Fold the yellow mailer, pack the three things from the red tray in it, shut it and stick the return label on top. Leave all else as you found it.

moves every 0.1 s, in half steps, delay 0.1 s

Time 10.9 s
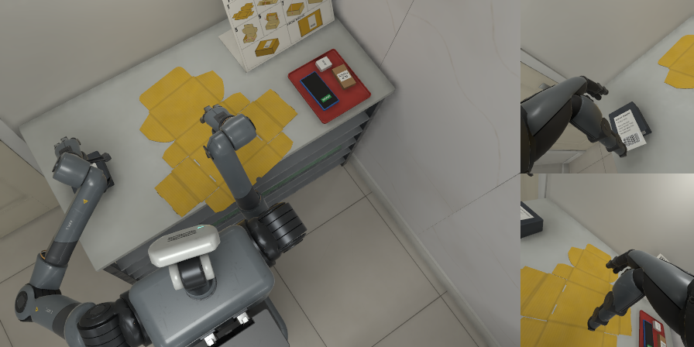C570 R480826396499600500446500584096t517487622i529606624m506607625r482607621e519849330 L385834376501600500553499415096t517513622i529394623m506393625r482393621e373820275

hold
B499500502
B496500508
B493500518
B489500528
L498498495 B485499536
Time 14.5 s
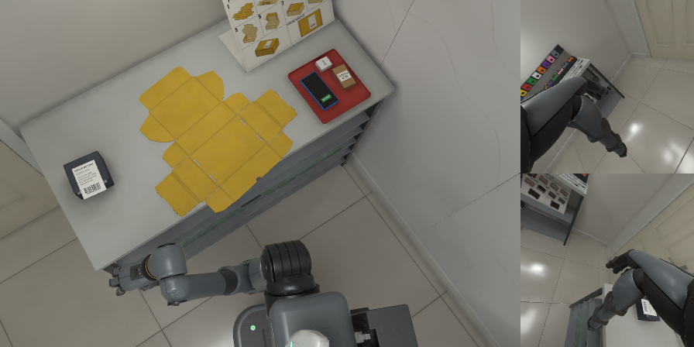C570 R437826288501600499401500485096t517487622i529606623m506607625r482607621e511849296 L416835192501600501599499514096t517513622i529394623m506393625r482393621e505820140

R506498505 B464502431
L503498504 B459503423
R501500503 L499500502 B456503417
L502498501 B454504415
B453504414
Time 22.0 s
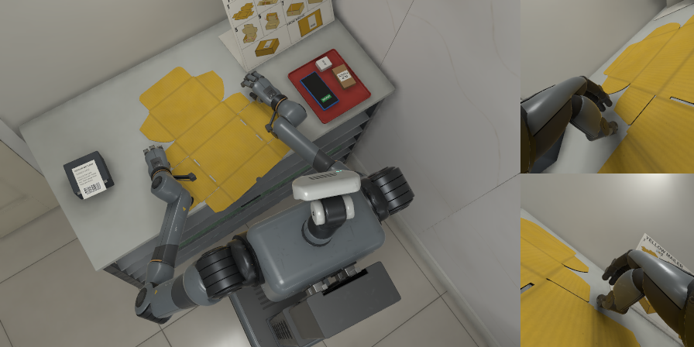C570 R505887466455576547449435556031t517524623i526571624m506572625r485572621e588847361 L432890397490597523539526412031t517476623i526428624m506428625r485428621e444833276

Rt500496501 Lt500503501
R498504499 L502510501500502500500t500503501
R499502484t499495501 L516506499500504500500t500504501
R501500470498498499500t499494501 L530502497500506500500
R504500467498496499500 L527500490t501506501
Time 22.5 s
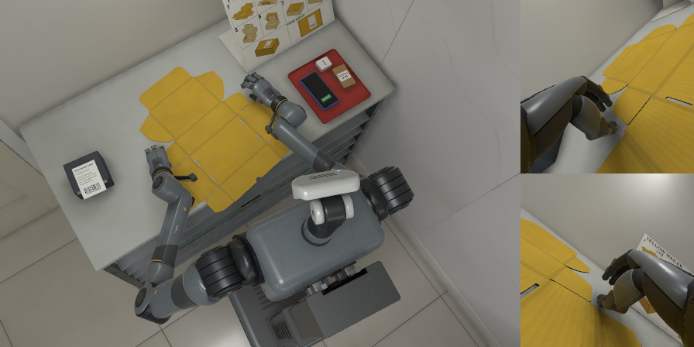C570 R505887464455576547448435556031t517525623i526571624m506572625r485572621e588847359 L434890397490597523537525411030t516475623i526428624m506428625r485428621e444833276

R507500470t500494501 L515500483t502506501
R507502470t500494501 L506502478
R507502470500498500500t500494501 L505502476500498500500
R508504473 L502502477t500504501e504496478
R508504477500498500500 L503502479500498500500e500496480
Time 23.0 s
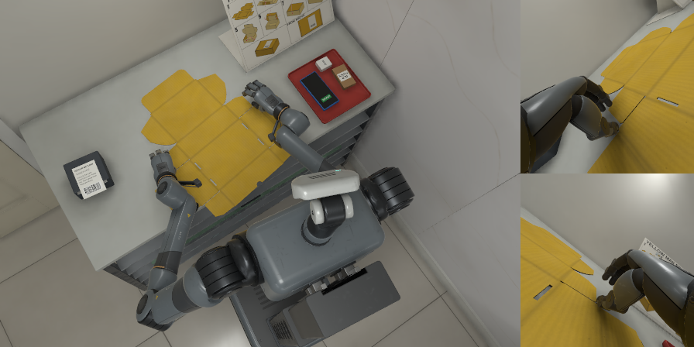C570 R507887457455576546447435555033t516522624i526571624m506572625r485572621e593849353 L438889392490597524537526411033t518478624i526428624m506428625r485428621e446833271

R506504483t501494500 L502504486t499504501e502498486
R502500490 L501500489e501498489
R502482501 L494480495500498500500e493490492
R504460502 L486460498501494498500t499505500i500499500m500499499r500499500e483484494
R518454471507496510500t500501500 L486456498502484486500t499500499
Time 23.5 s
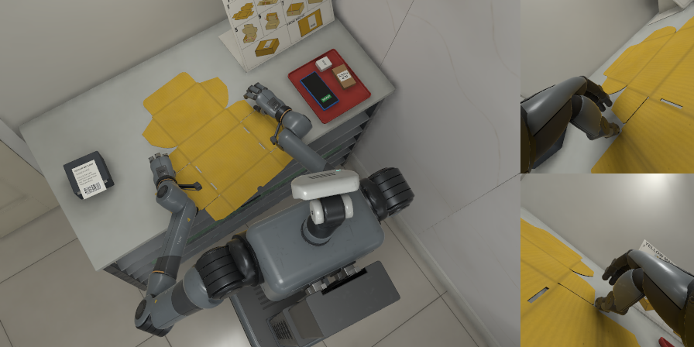C570 R508884455454576546447436555037t517518624i526571624m506572625r485572621e595849350 L437887389490597524538526411037t517481625i526428624m506428625r485428621e445832268

R536466428512492517500t500504500 L488462497505472471500t500498499m500499500
R547474405515490520500 L491468496507466466500t500497499
R545478400514488522500 L493468497507466466500
R538490399516486523500 L490470498505466465500
R536500400516486523500 L487472499506466463500
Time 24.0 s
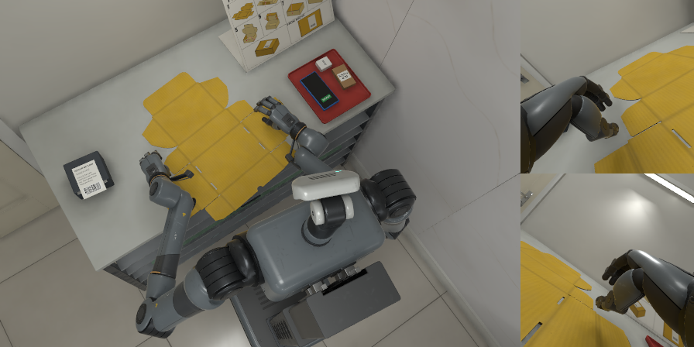C570 R517875434440563549454422543034t517521624i526571624m506572625r485572621e611848337 L435877388509595528566516426036t517480623i526427624m506427625r485427621e446832266

R534506399516488523500 L487472499505466465500
R533510396516488523500 L490472498504468464500
R533512396516486523500 L490470498504468464500e508506506
R530514397514486522500 L488472497504468464500e507506508
R530514397514486522500 L487472499504468464500e510510511
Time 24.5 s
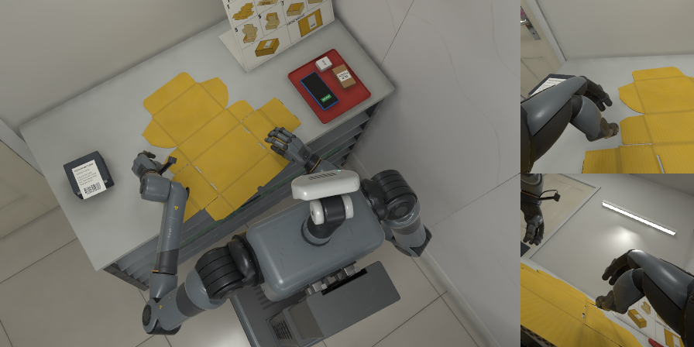C570 R526876407424542549467409526034t517521624i526571624m506572625r485572621e623841322 L432869388530587539587492451036t517479623i526427624m506427625r485427621e449834267

R532514398516486523500 L487472500502468463500e510514516
R531520400516488523500 L488472503502468463500e509514519
R529530405516488523500 L487472505502468463500
R520560434516486523500 L484476506502468463500
R511582468513488519500 L482480509500470462500
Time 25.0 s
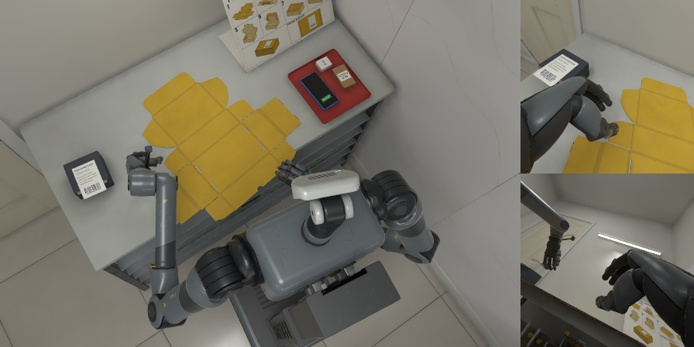C570 R533882381412518545485402510034t517521624i526571624m506572625r485572621e628837317 L429861389545573552589461477036t517479623i526427624m506427625r485427621e452838272

R503560488508492511500 L480482515501470461500
R499524497503496504500 L479486517500470462500
R500504500 L480490515498470462500
L482492516496470461500
L482496520496470461500
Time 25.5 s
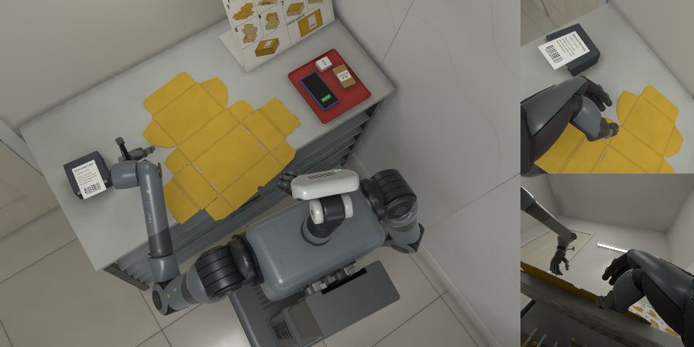C570 R534891379409510541492400505034t517521624i526571624m506572625r485572621e620843325 L424857393551555566573431501036t517479623i526427624m506427625r485427621e454841282

L481502522496472461500
L481504522494472462500
L482502520492472461500
L484500519492472461500
L483502518494470462500
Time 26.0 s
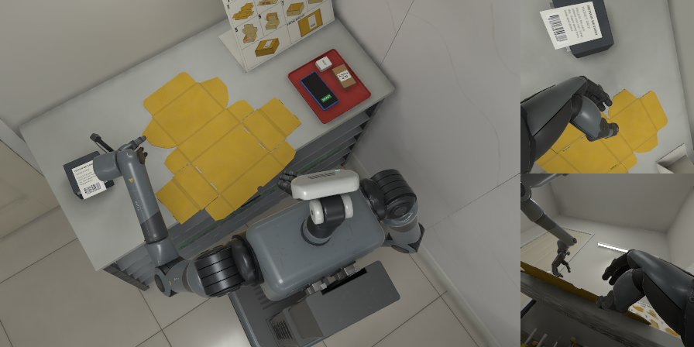C570 R534891379409510541491401505034t517521624i526571624m506572625r485572621e620843325 L419856399550540577540411521036t517479623i526427624m506427625r485427621e454841294

L484502519494470462500e498492537
L486502520495472464500e496492531
L490500511497482479500e500496520
L496500503
L500498500500500500500
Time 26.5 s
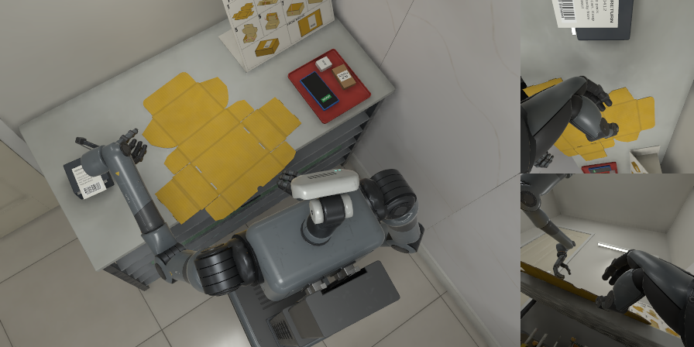C570 R534891379409510541491401505034t517521624i526571624m506572625r485572621e620843325 L415856404542531585508405531036t517479623i526427624m506427625r485427621e454840303

hold
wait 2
L499500497
R501500498
hold
hold
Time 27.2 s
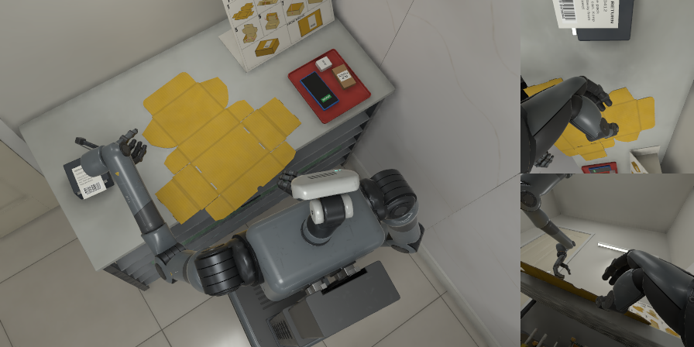C570 R534891379409510541491401505034t517521624i526571624m506572625r485572621e620843325 L415856404542531585508405531036t517479623i526427624m506427625r485427621e454840303

hold
R478502510501502498500t500502499m500498499r500498500
R456506519501504498500t500507499i500498500m500497499
R449506520t500502499i500501500m500499499
R456506519500502500500t500505500i500498500m500499500
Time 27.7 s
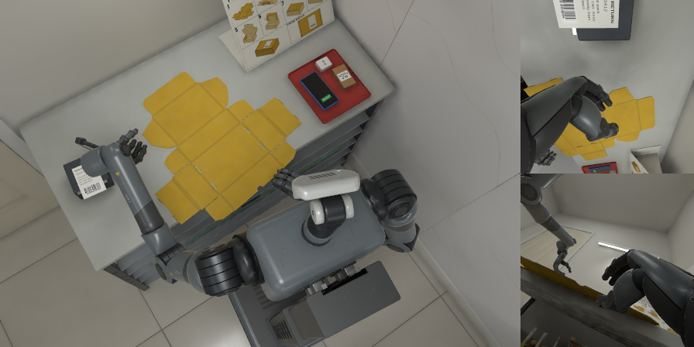C570 R528892381410510543491401505029t517525623i526571624m506570624r485571621e617844326 L416856404542531585508405530036t517479623i526427624m506427625r485427621e454840303

R460504519t500498500i500499500
R466504517t500501500
R480502510t499498500
hold
hold
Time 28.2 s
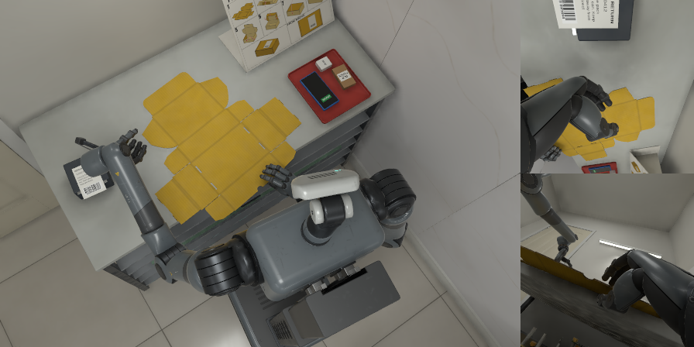C570 R520893385410510543491401505028t517525623i526570624m506570624r485570621e610847330 L415856404542531585508405531036t517479623i526427624m506427625r485427621e454840303

Rt500501500i500498500m500498500r500497500
Rt500503500i500496500m500495500r500495500
Rr500495500
Rt500503500i500496500m500495500r500495500
Rt500503500i500496500m500495500r500495500
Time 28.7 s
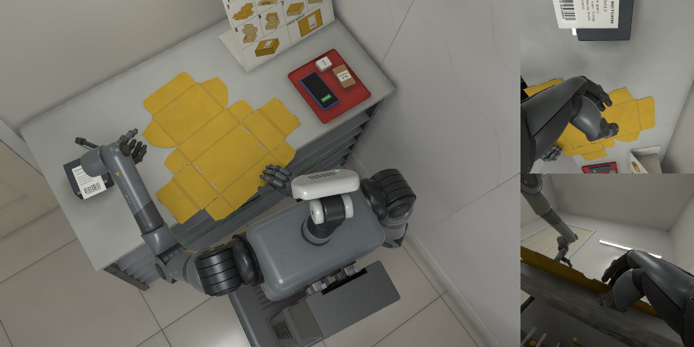C570 R520893385410510543491401505022t517527623i525566624m506565624r486565621e610847329 L415856404542531585508405530036t517479623i526427624m506427625r485427621e454840303

Ri500496500m500495500r500495500
Rt500503500i500496500m500495500r500494500
Rt500503500i500496500m500495500r500494500
Rt500503500i500496500m500495500r501494500
Rt500503500i500496500m500495500r501494500
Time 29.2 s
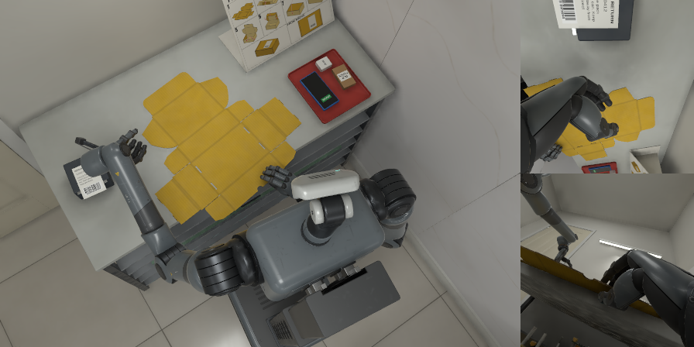C570 R520893385410510543491401505011t517531623i525560624m506558625r487557621e610847329 L415856404542531585508405530036t517479623i526427624m506427625r485427621e454840303

Rt500503500i500496500m500495500
Rt500503500i500496500m500496500
Rt500504500i500495500
Ri500495500m500500499
Rt500503499i500498499m500498499r500497499
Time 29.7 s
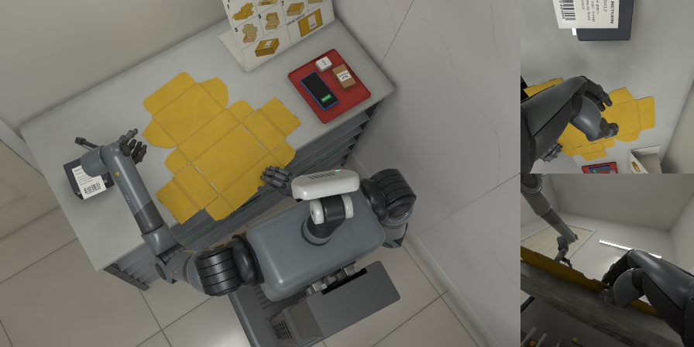C570 R520893385410510543491401505002t517535623i524554625m506553625r487552621e610847329 L415856404542531585508405530036t517479623i526427624m506427625r485427621e454840303

Rt502514495i500493496m500494497r500495499
Rt503524490i499488494m500491496r500496498
Rt504527488i499487494m500491496r500495498
Rr500495498 L500502500
Rm500491495 L501512503
R500496500 L504522506
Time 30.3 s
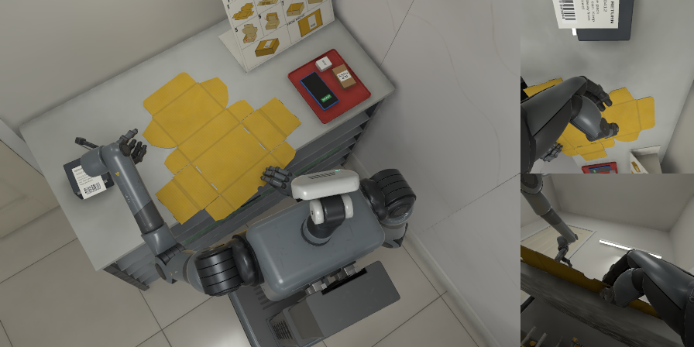C570 R520893385410510543491401504000t517537623i524551623m506552624r487551621e610847329 L415856404542531585508405530036t517479623i526427624m506427625r485427621e454840303

R500474500491500500500 L504528506
R500450500483500503500 L504530506
R501438498480502504500 L504528506
R501436498480502504500 L504528506499502497500
R500436500480502504500 L504528506
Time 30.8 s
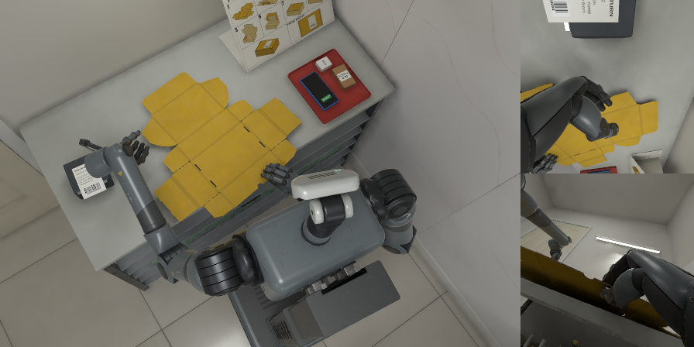C570 R520884385410513543492401514000t517537623i524551623m506551624r487551621e616844323 L416864405542531585508405530036t517479623i526427624m506427625r485427621e456841303

R500442500482500505500 L504528506
R500462500488500503500 L503518504
Rr500494497
hold
hold
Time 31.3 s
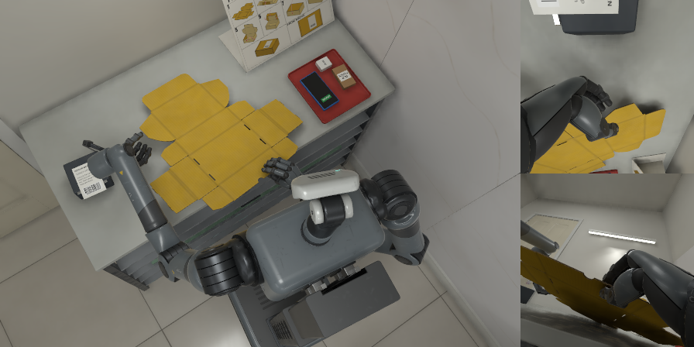C570 R520873385410517541494404526000t517537623i524551623m506551624r487551621e621840316 L417869406543531585507405531036t517479623i526427624m506427625r485427621e456841304

hold
L508514517499498497500
L517528534495498496500
L522528543495500496500
L524522544
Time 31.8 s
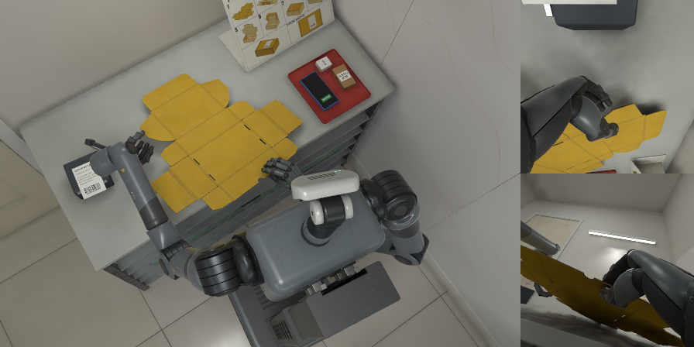C570 R520873385410516541494404526000t517537623i524551623m506551624r487550621e621840316 L419872410543531585505405532036t517479623i526427624m506427625r485427621e457840307

L524518544
L521516541t500498500i500502500m500503499r500503500
R500502500 L514518522t500496500i500504500m500506499r500505500
R500504500 L504522502502498501500t500496500m500505500r500505500
R500506500502500501500 L498516495505500503500t500496500i500504500m500504500r500505500
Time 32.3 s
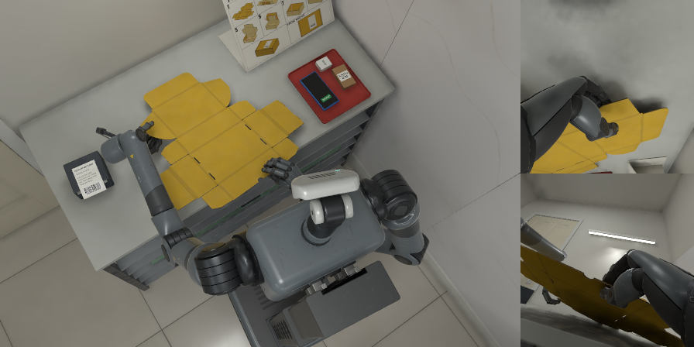C570 R520873385410516541494404526000t517537623i524551623m506551624r487550621e621840316 L424877420544531584504406533032t517478623i526429624m506430624r485429621e458839314

R499510497 L500508496509500504500t500496500i500504500m500504500r500505500
R500514500504500500500 L501502498513500506500i500504500m500505500r500505500
R500518500505500498500 L501500498515502509500t500496500i500504500r500505500
R500522500507500499500 L501498498519502511500t500496500i500504500m500504500r500505500
R500526500507500499500 L502498496523502513500t500496500i500504500m500505500r501506500
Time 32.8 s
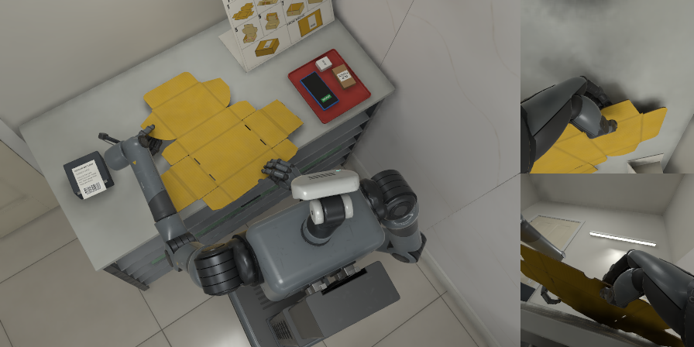C570 R520876385410515542494403522000t517537623i524551623m506551624r487550621e620842318 L424879419543526587509403524020t517473623i525435624m506437624r486437621e460841311

R500530500507498499500 L503498495525502512500t500496500i500504500m500505500r501506500
R500534500510498498500 L503496495529502514500t500496500i500504500m500505500r501506500
R500540500512500497500 L504496491532500517500t500496500i500504500m500505500r501506499
R500542500512500497500 L505496489535500519500t500496500i500504500m500505500r500505499e517514449
R500546500514500498500 L508496484539500520500t500496500i500504500m500506500e508510440
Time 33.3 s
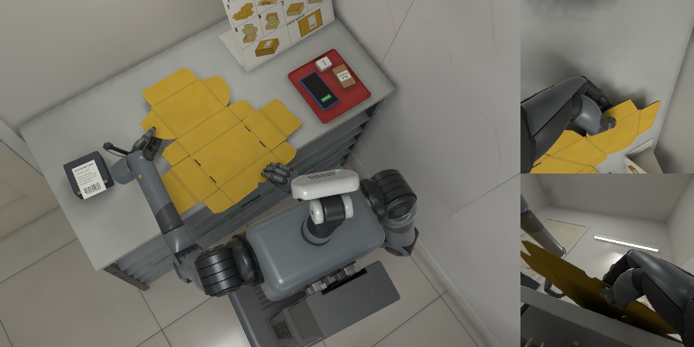C570 R520885385410513542492401513000t517537623i524552624m506551624r487549620e615845324 L425878418542509590522403500008t517466623i525441624m506443625r487445621e467846303

R500546500514500498500 L510494478540500523500t500496500i500505500m500501499r500502500e517510444
R500530500508500497500 L516478475538502527500t500496500i500505500m500500499
L522460473534502531500t500499500i500501500m500501500r500501500
Rt504527488i499489495m500491496 L527454471533504533500t501490497i499507497m500505499r500503500
R499502502 L529456472532506535500t502480492i499514494m500508497
